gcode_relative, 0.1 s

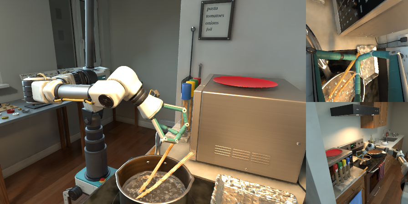R 786 -394 1068, 63 35 -69, 74 -55 40, 3, tips 0 -9 163, 3 6 167, -6 6 166. Base. Camera 949 -994 1384, -41 86 -29, 90 43 2

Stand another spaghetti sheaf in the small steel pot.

G91 G1 X0.0 Y0.0 Z-0.9 A0.0 B0.0 C0.0 S0.0
